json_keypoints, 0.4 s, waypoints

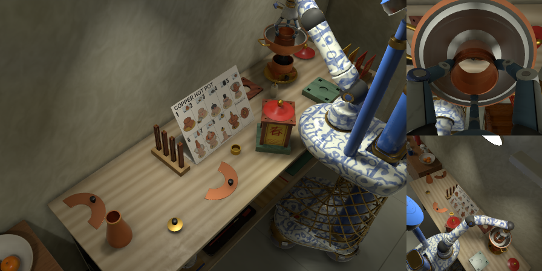R 562 -227 292, 0 0 -100, -51 -86 0, 80, tips 0 -48 146, 42 24 146, -41 24 146. Base. Camera -322 1289 1339, 48 -49 -73, -71 -70 0
{"arm": {"points": [561.6, -227.9, 412.5, 587.1, -184.3, 292.7, 536.2, -270.5, 292.3], "thumb": [0.0, -48.2, 146.1], "index": [41.7, 24.4, 146.2], "middle": [-41.2, 24.1, 146.3]}, "base": [0.0, 0.0, 0.000]}

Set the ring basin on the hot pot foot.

{"arm": {"points": [571.3, -261.8, 366.0, 597.2, -228.0, 246.0, 546.6, -296.5, 246.0], "thumb": [0.0, -19.2, 139.1], "index": [5.2, 3.2, 133.1], "middle": [-4.5, 2.3, 132.5]}, "base": [-0.1, 0.1, 0.000]}
